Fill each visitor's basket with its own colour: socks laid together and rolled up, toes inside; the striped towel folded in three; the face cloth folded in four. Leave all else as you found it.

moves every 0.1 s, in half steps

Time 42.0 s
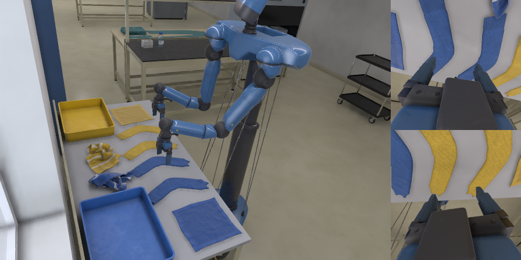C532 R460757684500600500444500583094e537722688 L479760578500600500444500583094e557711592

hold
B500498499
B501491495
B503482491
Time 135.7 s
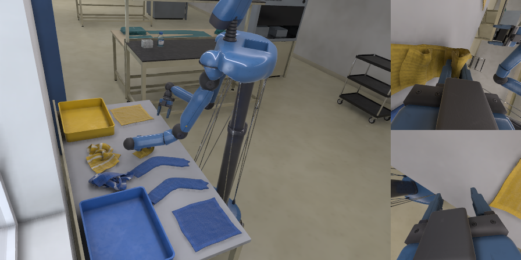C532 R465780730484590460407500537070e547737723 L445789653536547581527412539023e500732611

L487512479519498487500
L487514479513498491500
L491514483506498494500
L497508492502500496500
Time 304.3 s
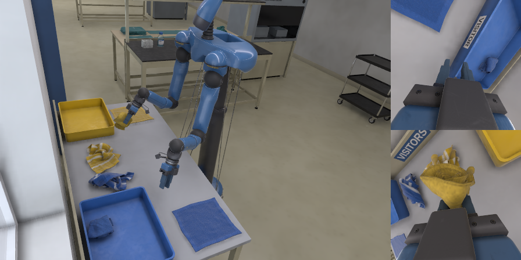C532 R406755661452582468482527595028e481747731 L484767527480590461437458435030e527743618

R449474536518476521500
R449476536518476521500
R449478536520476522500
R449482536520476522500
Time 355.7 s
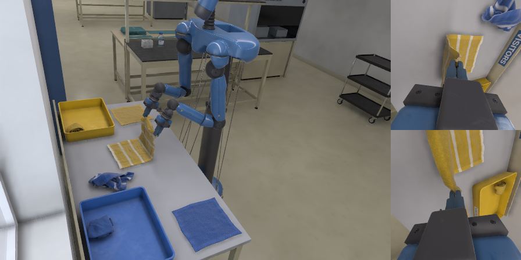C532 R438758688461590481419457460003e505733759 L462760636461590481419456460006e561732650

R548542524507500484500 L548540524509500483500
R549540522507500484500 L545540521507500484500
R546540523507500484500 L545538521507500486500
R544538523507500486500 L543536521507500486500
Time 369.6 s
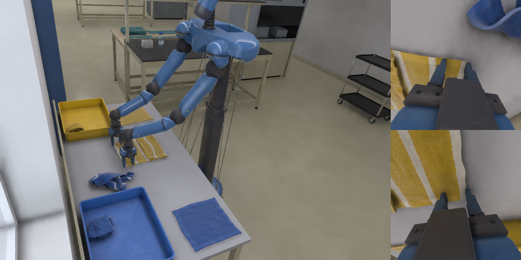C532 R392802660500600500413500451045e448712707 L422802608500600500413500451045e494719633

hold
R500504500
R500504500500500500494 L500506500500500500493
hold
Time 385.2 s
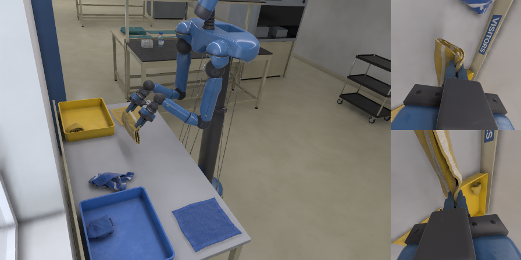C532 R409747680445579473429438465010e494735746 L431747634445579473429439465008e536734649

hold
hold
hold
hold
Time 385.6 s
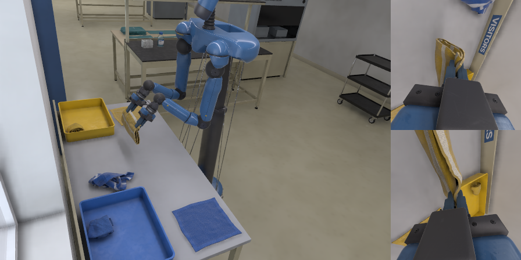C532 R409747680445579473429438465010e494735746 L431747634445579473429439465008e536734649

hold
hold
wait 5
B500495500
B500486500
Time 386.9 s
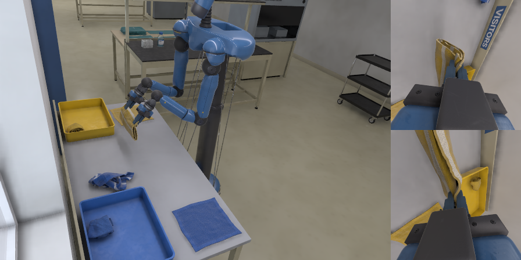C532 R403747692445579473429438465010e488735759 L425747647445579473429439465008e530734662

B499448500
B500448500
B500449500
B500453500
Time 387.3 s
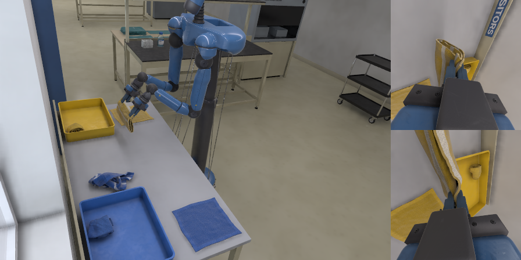C532 R393747714445579472429438465010e478735780 L415747669445579473429439465008e520734683

B500458500
B500465500
B499473500
B499483500
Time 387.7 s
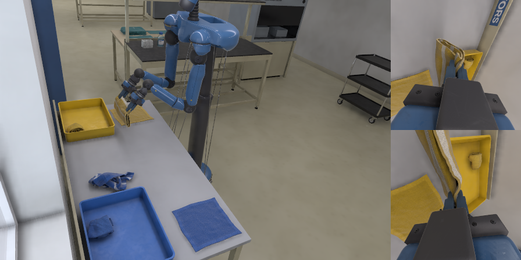C532 R386747728445579472429438466010e471735794 L408747683445579473429439465008e513734698

B500493500
hold
hold
hold
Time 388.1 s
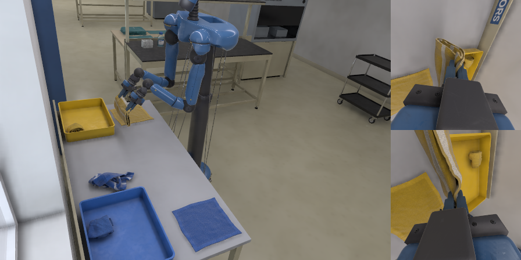C532 R385747730445579473429438465010e470735796 L407747684445579473429439465008e512734699

hold
hold
hold
hold
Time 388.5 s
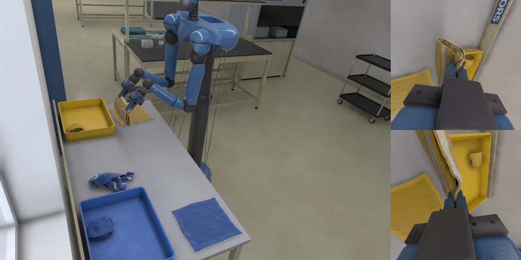C532 R385747730445579473429438465010e470735796 L407747685445579473429439465008e512734699

hold
hold
hold
hold
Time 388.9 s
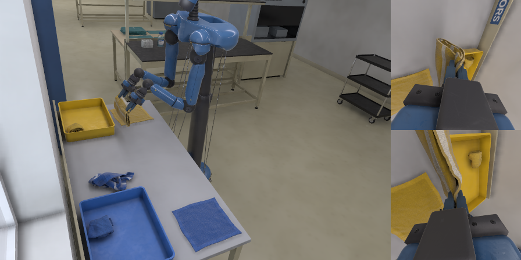C532 R385747730445579473429438465010e470735796 L407747684445579473429439465008e512734699

hold
hold
hold
hold
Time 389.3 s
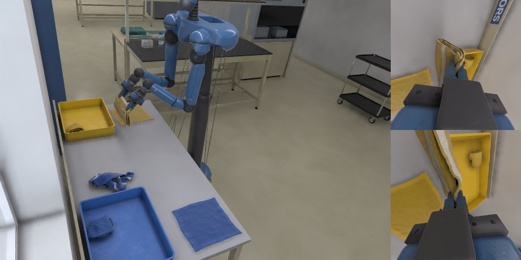C532 R385747730445579473429438465010e470735796 L407747685445579473429439465008e512734699

R486496503 L486496503
R465492508500500502500 L465492508500500502500
R445488512498500504500 L445488512498500504500
R431486513498500504500 L431486513498500504500
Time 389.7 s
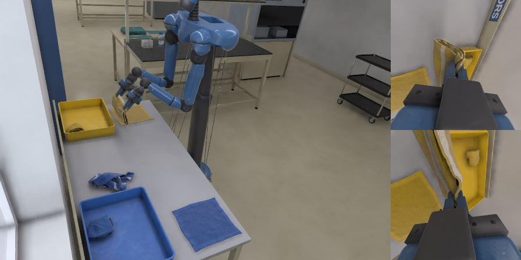C532 R380746731444578472430438465010e467734793 L402746686444578473430438465008e506734700

R427486513498500504500 L427486513498500504500
R429486511498502506500 L429486511498502504500
R431488509 L431488509498502504500
R433490509500500506500 L433490507498500504500
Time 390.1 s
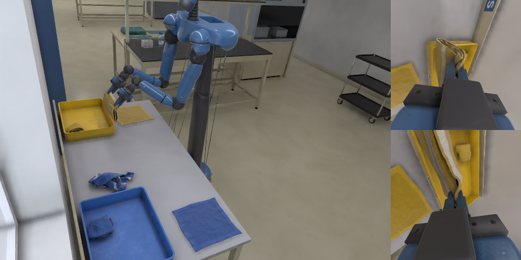C532 R362743734442576472431435467010e458733788 L384743688442577471431436467008e491731701

R435492507498500506500 L435492505500500506500
R434494503 L436494503
R436496501 L436498501
R438498501 L436500499
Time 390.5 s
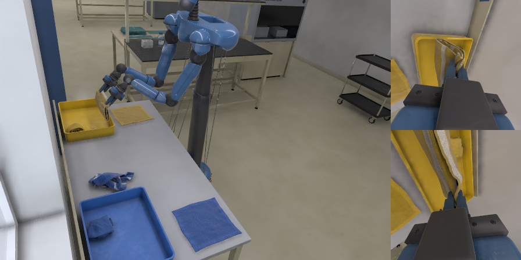C532 R348742735441575471433434467010e448731785 L370742689441575471433434467008e480726702

R438502499 L440502500
R440502498500500500500 L442502498500500500500
R442504496 L442504496
R442506496502500500500 L442506496500500500500
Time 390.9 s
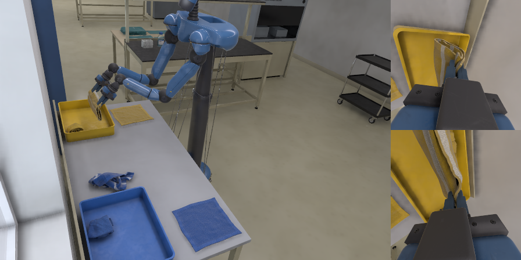C532 R336743734441575471432434467010e437727781 L358743689441576471432434467008e468720702

R442508494 L442508494500500498500
R444508492500500498500 L444508492
R456508493 L456508495
R470506496 L472506496502502500500
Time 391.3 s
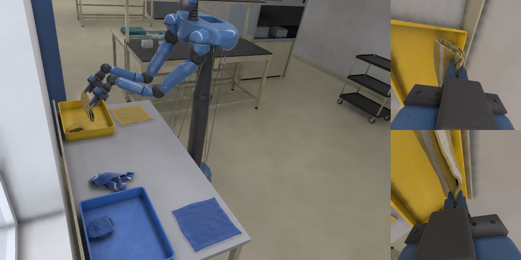C532 R323745733442576472431436466010e428722778 L345745687442576471431436466008e458712701

R486502497 L488502497
hold
hold
L502498500
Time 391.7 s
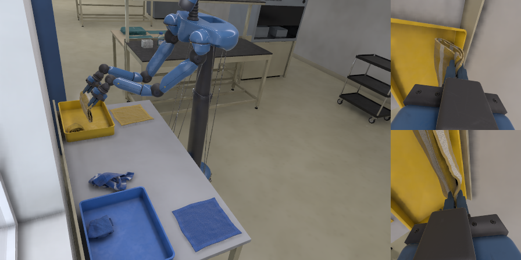C532 R320746732442576472431436466010e426721778 L343746687442577472431436466008e456710701

hold
hold
hold
hold
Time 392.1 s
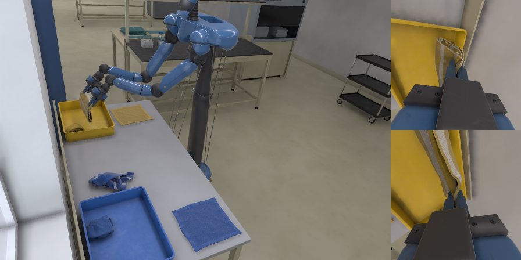C532 R320746732442576472431436466010e426721778 L343746687442577472431436466008e456710701

hold
hold
hold
hold
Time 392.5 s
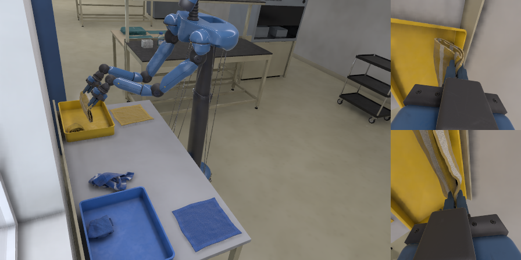C532 R321746732442576472431435466010e426721778 L343746687442577472431436466008e456710701

hold
hold
hold
R502502500 L500502500
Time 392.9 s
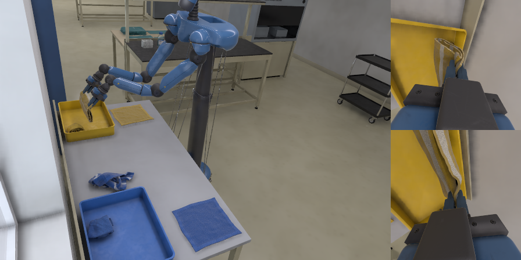C532 R321746732442576472431435466010e426721778 L343746687442577472431436466008e456710701

R502514500e500516500 L500516500e498514502
R500532500e498532500 L500532500e500532502
R500546500e500542500 L500546500e500542500
R498548500e500542500 L500548500e500542500
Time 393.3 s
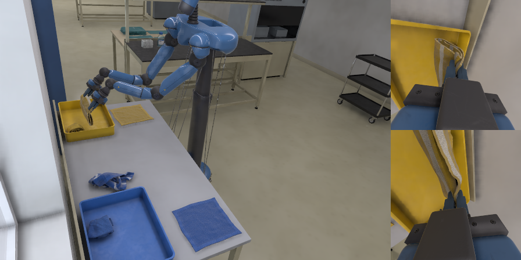C532 R321754732442576472431436466010e427727778 L343754687442577472431436466008e456716701

R500542500e500540500 L500542500e500540500
R502536502e500538500 L502536500e500538500
R502534502e500538500 L502532500e500536500
R502534500e498538500 L502534500e498538500
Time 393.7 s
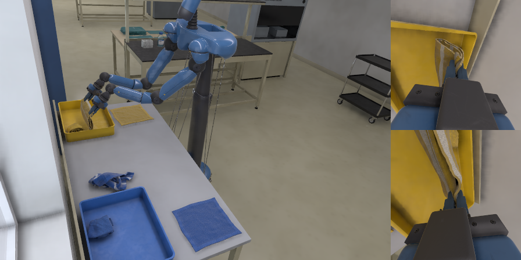C532 R321763732442576472431435466010e427735778 L343763687442577472431436466008e456725701

R500528500e496538498 L500528500e498538502
R500514500e496528498 L500514500e498528502
R500502500 L500502500
hold
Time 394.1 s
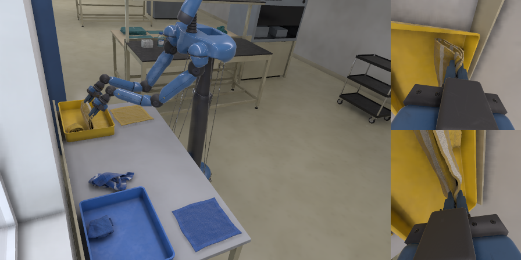C532 R320766732442576472431436466010e426741778 L342766687442577472431436466008e456730701

hold
hold
hold
R500508500500500498500 L500508500500498498500
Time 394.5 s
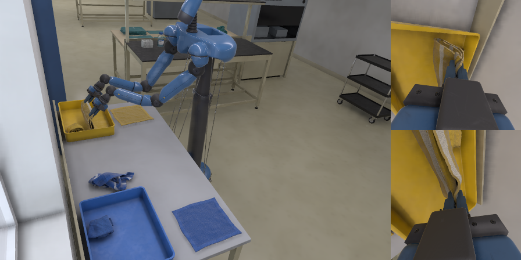C532 R321766732442577472431436466010e426741778 L343766687442577472431436466008e456730701

R502518502502500496500 L502518502
R506526504502500496500 L506526504500500496500
R510534507502502494500 L510532507502500494500
R513536509505502492500 L514534507505500492500
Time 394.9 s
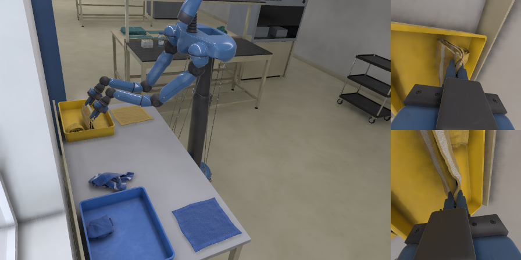C532 R322771733445579473429439466010e427741778 L344771687445579473429439465008e456730701

R515536509507500488500 L515536509505500488500
R519538509507500486500 L519538509505500486500
R523538512507500484500 L521536512507500486500
R525538512507500484500 L525538512507500484500
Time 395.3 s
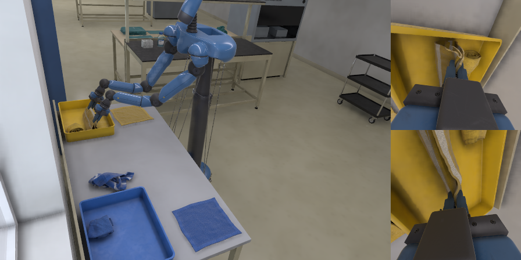C532 R326781735454586478423449462010e427741778 L348781690454586477423448462008e456730701

R527536512507500482500 L527536512507500484500
R527536512507500482500 L527534512509500483500
R525532512509500483500 L527536512509500481500
R525532512509500481500 L523534510509500483500
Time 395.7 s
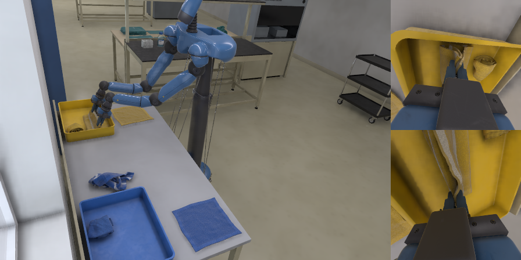C532 R332789738465592483417461460010e426741778 L354789693465592482417461459008e454728701

R523530512509500481500 L523532510509500483500
R521528510507500482500 L521526510507500484500
R519524509507500486500 L519522509505500486500
R516520507505500490500 L517520509505500488500
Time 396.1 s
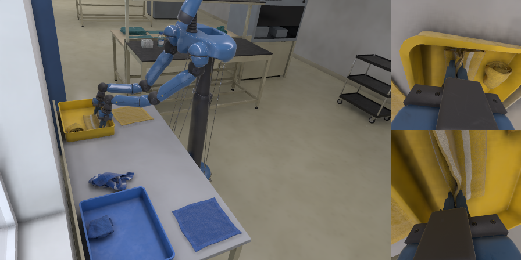C532 R336794740475596488414472458010e425739777 L358794694475596487414471458008e452726701

R514518505505500490500 L512516507505500490500
R510514505505500492500 L508514503505500492500
R506508502 L506508502
R502504502500500498500 L504504502502500498500
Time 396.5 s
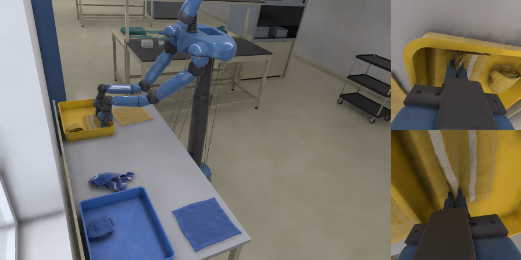C532 R338797741480597490412477457010e424739777 L360797695480597490413477457008e450724700

R502500502500500498500
hold
R500500500
hold
L500500500500500498500
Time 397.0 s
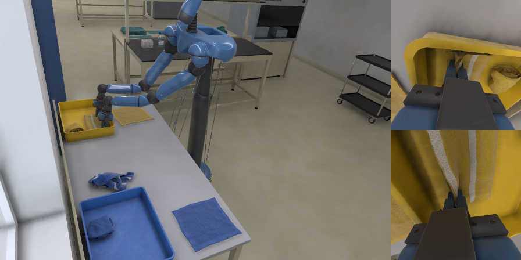C532 R338797741480598490412478457010e424739777 L360797696480597490413477457008e450724700

R502500500502500496500 L502500500500500496500
R502502500502500494510 L502500500502500496506
R504502502504500494504 L504502500504500494500
R506502502505500492513 L506502502505500490515
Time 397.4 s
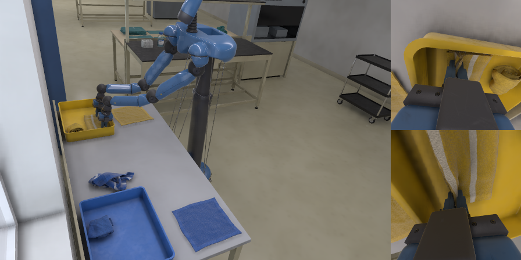C532 R338797741482598491412480457010e422738776 L360797696482598491412480457008e449722700

R506502502505500490500 L506502504505500490500
R506500502505500490512 L506500502505500492510
R508498505505500490500 L508498503503500492500
R508496505503500492513 L510496505503500492504
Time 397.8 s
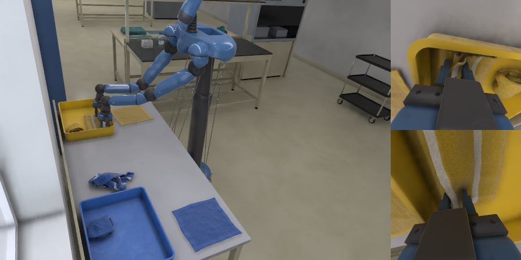C532 R340798742490599495411489457032e420736775 L362798696489599494411488456031e445718699

R510494505502500494500 L510494505505500492500
R510490503502500494500 L508490505504500494500
R508484503502500494500 L506482502502500494500
R504476502 L506478502500500496497
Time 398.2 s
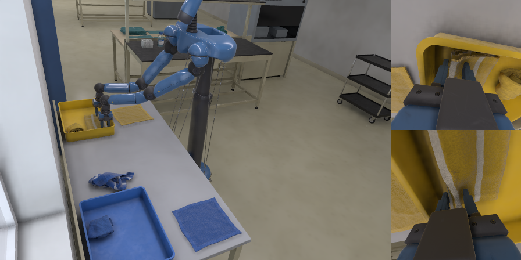C532 R341796743494600497410494456036e419735775 L363796697494600497410493456035e444717699

R502472502500500500500 L502472500500500500500
R500466500498500504496 L500468500498500504500
R500460500497500508500 L498460500495500508500
R498452500497500510495 L500452500495500510500
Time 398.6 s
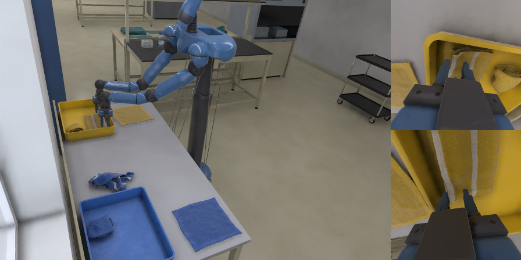C532 R341788743492600496410491457036e420736775 L363788697491600495411490456032e448721700

R498446498495500510500 L500446500495500510500
R498448498495500508500 L498448500495500508500
R498458498498500506500 L498456500498500506500
R498472500498500504500 L498472498498500504497
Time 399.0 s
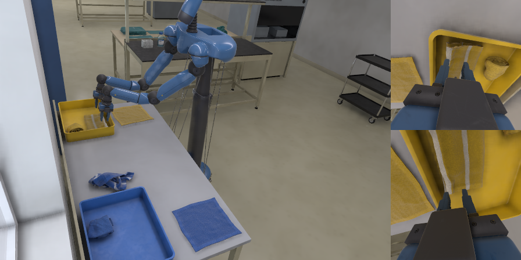C532 R341778742485599493411484457031e422737776 L363777697485599492411483457032e452726700

R500488500
L500498500
hold
hold
hold
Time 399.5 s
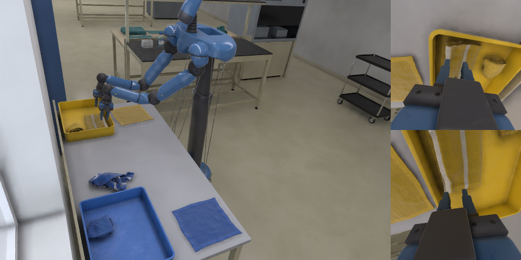C532 R341776742485599493411483457031e422737776 L363776697484598492412482457029e452726700

hold
R496512500500500498496 L500514498502500498497
R492528501502500496488 L498528494502500496500
R492544503502500496500 L495542492502500496492
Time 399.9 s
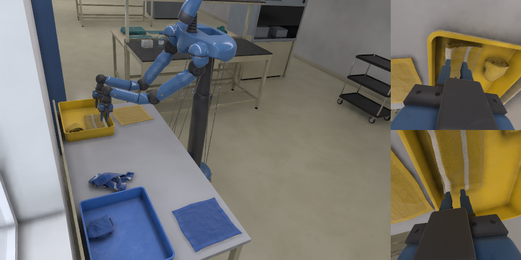C532 R340779742486599493411485457023e421737776 L363779696486599493411484457026e451725700

R492552503502500494490 L495552490502500494486
R494550504502500494500 L499550492502500494500
R496544504502500494500 L500544494502500494500
R502540504502500496500 L504540498502500496500
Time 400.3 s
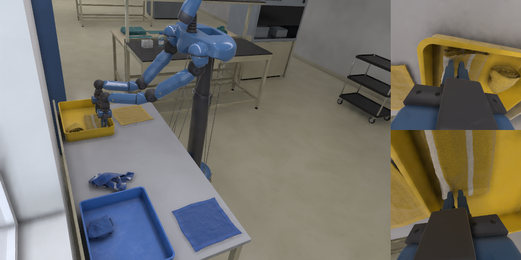C532 R338791743491600495410490457013e418735775 L362791694491599495411490456012e447720699

R506534504502500498500 L506534500502500498500
R508528505502500498500 L508528503502500498500
R508522505 L510522503
R510518505500500498500 L510518505500500498500
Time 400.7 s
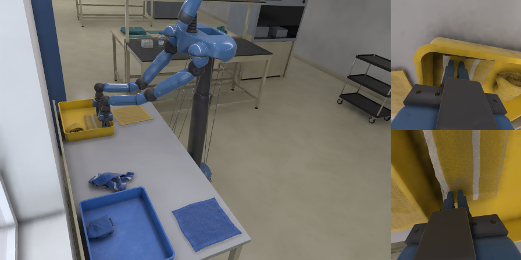C532 R340797744493600497410492456013e419735775 L364797695492600496411491456012e446719698

R512514505 L510514505
R508508505500500498500 L510508505502500498500
R504502502 L510508503
R502500500 L506506500500500498500
